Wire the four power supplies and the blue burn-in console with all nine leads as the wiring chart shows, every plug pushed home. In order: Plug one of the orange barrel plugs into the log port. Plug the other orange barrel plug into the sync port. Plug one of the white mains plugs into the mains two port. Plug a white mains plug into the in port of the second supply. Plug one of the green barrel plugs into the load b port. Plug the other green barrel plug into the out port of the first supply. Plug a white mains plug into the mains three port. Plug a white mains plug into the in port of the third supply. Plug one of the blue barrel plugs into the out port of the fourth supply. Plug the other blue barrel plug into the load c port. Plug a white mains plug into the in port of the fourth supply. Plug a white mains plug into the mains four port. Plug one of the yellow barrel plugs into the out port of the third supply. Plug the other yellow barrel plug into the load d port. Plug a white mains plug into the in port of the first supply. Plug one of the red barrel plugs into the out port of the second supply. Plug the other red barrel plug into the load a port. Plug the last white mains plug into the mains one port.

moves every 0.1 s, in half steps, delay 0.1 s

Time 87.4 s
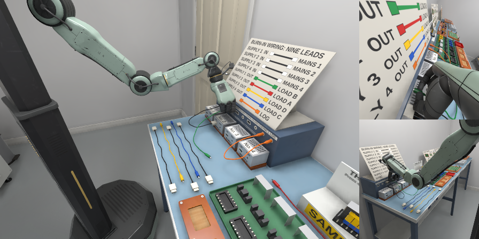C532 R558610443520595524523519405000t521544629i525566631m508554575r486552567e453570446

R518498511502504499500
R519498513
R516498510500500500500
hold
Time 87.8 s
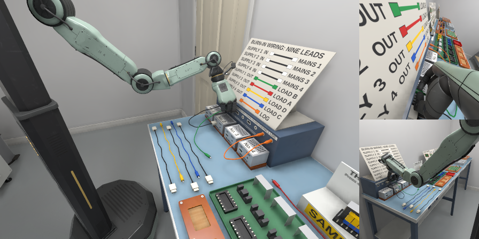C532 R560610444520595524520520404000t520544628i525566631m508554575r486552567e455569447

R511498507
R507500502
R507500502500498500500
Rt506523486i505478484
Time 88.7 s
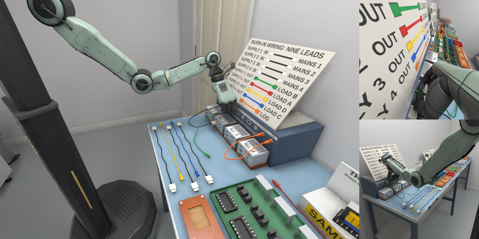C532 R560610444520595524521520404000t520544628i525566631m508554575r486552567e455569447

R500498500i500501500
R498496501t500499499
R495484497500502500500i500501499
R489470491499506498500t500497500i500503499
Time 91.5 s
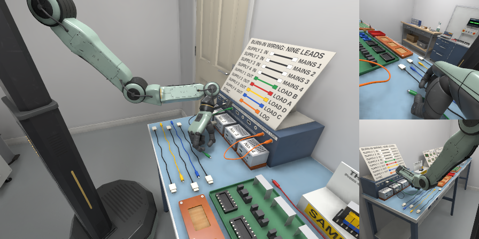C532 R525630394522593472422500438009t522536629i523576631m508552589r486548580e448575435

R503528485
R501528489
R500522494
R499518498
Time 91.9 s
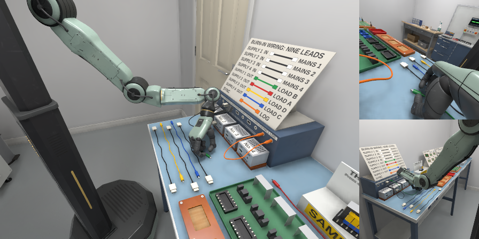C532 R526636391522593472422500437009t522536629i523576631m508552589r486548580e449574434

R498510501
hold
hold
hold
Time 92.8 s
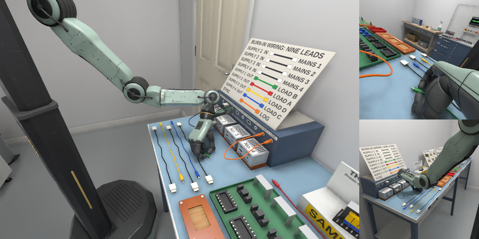C532 R526638391522593472422500437003t523540628i525571631m508552589r486548580e449574434

Rt500502500i501495500
Rt499500500i500500499
Rt500507496i501493495m500500499r500501499
Rt502516491i503485490m500500496r500500496
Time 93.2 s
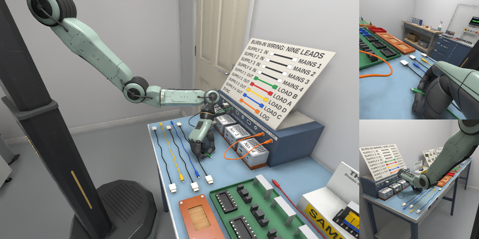C532 R526638391523593472422500437000t522541628i525568631m508552589r486548580e449574434

Rt503522488i504480487
R501490502500498500500m500500496r500500496
R501474504500496500500t502518491i503483490m500500496r500500497
R498458513501492502500t502513493i503486492m500500496r500501497
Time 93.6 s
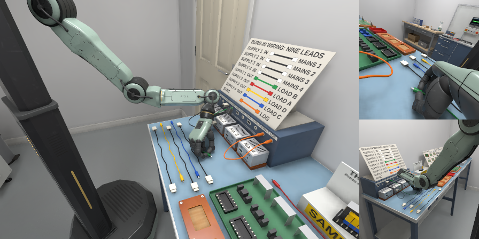C532 R526637391523593472423500437000t523543628i525566630m508553584r486548575e449574434

R498448525501484502500t501509496i501489495m500500496r500501497
R498442538500476500500m500500496r500501497
R496440548500470500500t502512494i503487493m500500496r500501497
R497440555501466502500t502515492i503485491r500501497
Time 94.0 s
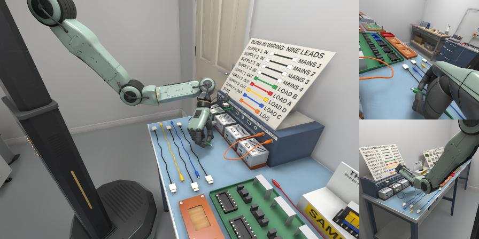C532 R525625398526594477433500426000t522543628i525566631m508553579r486550571e444578437

R499440557501464502500t503517490i504483489m500501498
R498446559500464503500t503520488i503481487r500501498
R499454564500466503500t503522487i504480486m500501499r500501499
R500464571501464502500r500501499
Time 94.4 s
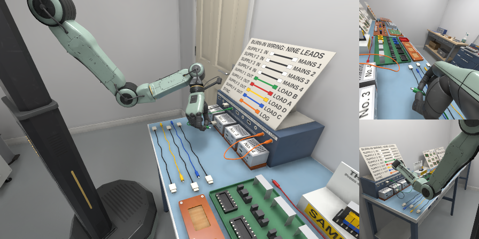C532 R525612411530594485455500411000t523543628i525566630m508554576r486551568e436583441

R500474577501464502500
R500482577500466500500
R501492575500466500500t503520488i504481487
R502508572500464503500
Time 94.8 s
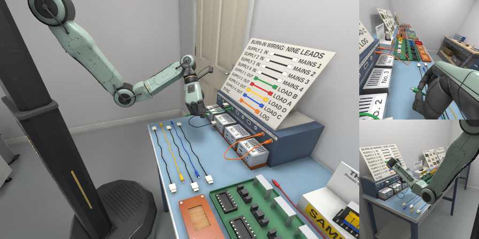C532 R525607429532594493481500402000t522543628i525566631m508554576r486552567e431585446

R502526567500464503500t503518490i504482489
R504542563501464502500t503520488i504481487
R505550559503466500500t504521487i505480486
R504556554501468502500
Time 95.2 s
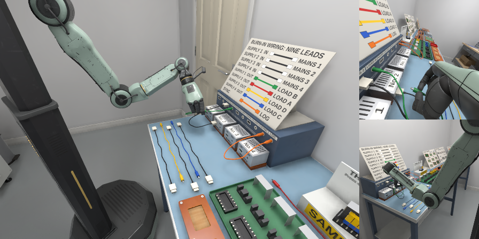C532 R526614444531595502508499400000t523543628i525566631m508554576r486552567e425588449

R508556549501470502500
R510552536500478500500
R511544522502488499500t503523487i505478485
R508532512502494499500
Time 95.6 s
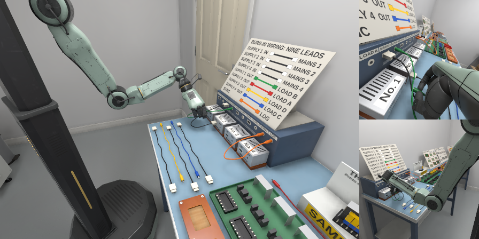C532 R528626454529596507527499404000t523543628i525566631m508554576r486552567e420589449

R504514505
R500502500t503522488i505479486
Rt502518490i504482489m500501499r500501499
Rt502514493i503486492m500501498r500501498
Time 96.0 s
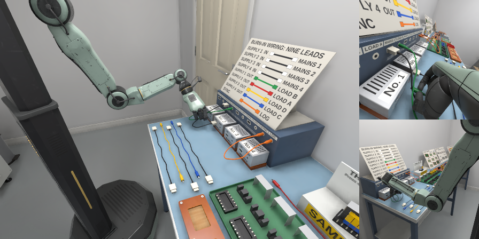C532 R528629455529595508529500404000t522543628i525566631m508554576r486552567e419590449

Rt501511495i502488494r500501499
Rm500499500
R503500500r500500501
R504502502500502503500
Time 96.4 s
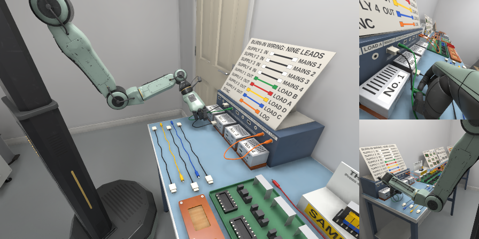C532 R528629455529595509529500404000t522543629i525566631m508554574r486553566e419590449

R507502502500506506500
R508502501498506507500
R510500502500504506500
R510500502500502503500
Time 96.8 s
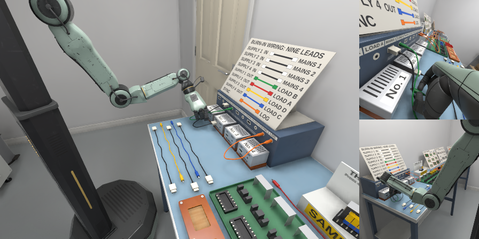C532 R530629455525596507526500403000t522543629i525566632m508554575r486553567e423588450

R510500502
R507500502
R507500502
R507500502
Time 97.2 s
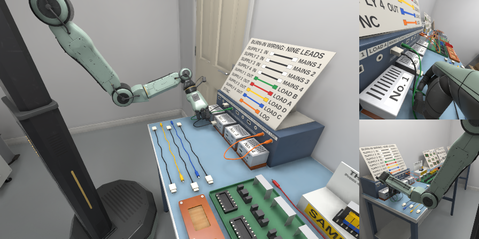C532 R532629455525597507525500403000t522543629i525566632m508554575r486553567e426587451

hold
R501498502
hold
R501500502
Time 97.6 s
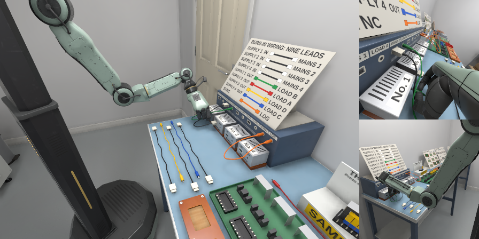C532 R533629455525597507525500403000t522543629i525566632m508554575r486553567e427587451

hold
R503500503t502513493i503487492m500500501r500499501
R507500505500502500500t502515492i503484490
R511498507500504500500t503518491i504482489
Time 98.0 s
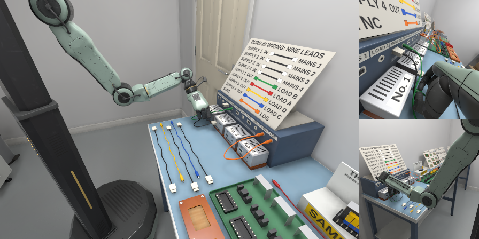C532 R533629456525597507525500403000t522543629i525566632m508554575r486552567e427586451

R514498507500504500500t503520489i504480487
R515500508500504500500t504522487i504478485
R515500508t505524485i506476483
R518498508500502500500t505524486i505476483
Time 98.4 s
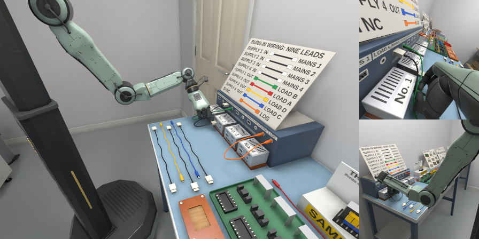C532 R534629456525597506521500402000t521544629i525566632m508554575r486552568e429585453

hold
hold
R507500502500498500500
R503500500500496500500
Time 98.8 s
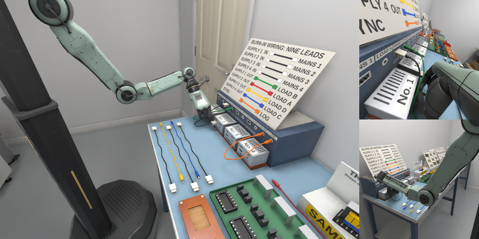C532 R535629457525597506520500402000t521544629i525566632m508554575r486552568e430584453

hold
hold
R500500500t505522486i505477484m500500501
R499500498t503512492i502489491m500499505r500498504
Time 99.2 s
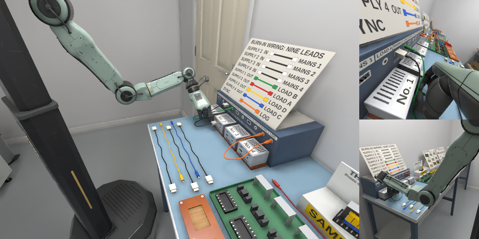C532 R535629456525597506522501402000t521544629i525566632m508554575r486552568e430585453

Rt501496498i499506497m500498509r501497508
R497496500t501489501i499514499m500500508r500499507
R489484496t500487502i498515500m500500505r500499507
R479474494t500489502m499500506r500499505
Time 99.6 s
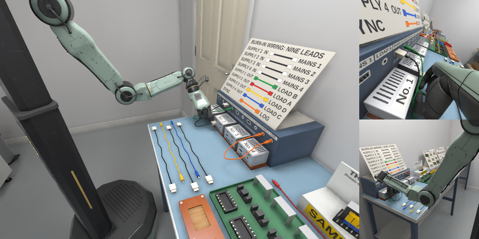C532 R534628456525597506522500402008t522537629i524576630m508553585r487549575e429585453

R468466490500494500500t500493500i499503500
R460462487500486500500t500500499i500499500
R460460487502478499500t500503499
R464458489502470499500
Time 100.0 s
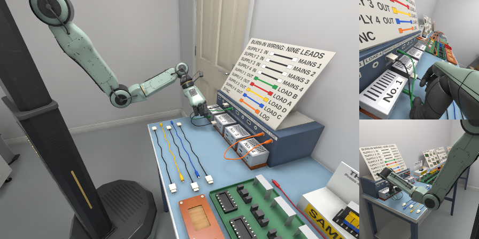C532 R527620454525597508529501404018t522530629i523581630m508552590r487548580e423588450

R470458489502466499500
R472460489502464499500
R474464491502464499500
R472472492502464499500
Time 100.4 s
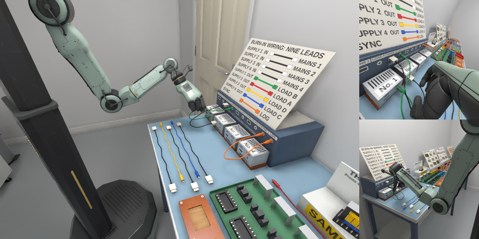C532 R520611452523596516554501416015t522532628i523581630m507552590r487548580e413592445

R472486492502464499500
R474496491503466500500
R475504492503466500500
R475512495503464497500
